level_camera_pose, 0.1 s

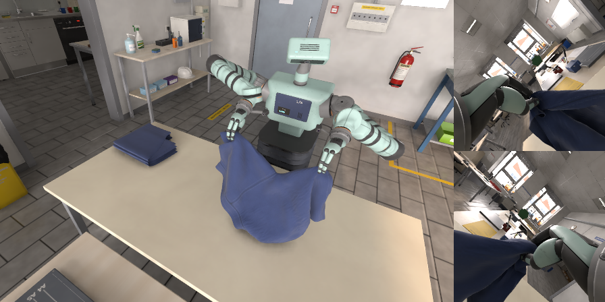R 45 472 715, -24 87 -43, -44 -49 -75, 2, tips 13 35 103, 17 50 105, 4 49 104. L 326 472 551, -25 87 -42, 45 49 75, 0, tips 20 -39 102, 18 -50 106, 6 -40 102. Base. Camera 811, 3 60 80, 100 -5 0
R511618429476587457456451425002t500500500i500500500m500500500 L581618388475587458545549575000t500500500i500500500m500500500 B500500500

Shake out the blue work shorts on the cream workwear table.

R515626435479590462455457422000t505531480i499476487m500488494 L585626393477590463547544576000t500470480i498528486m499507496
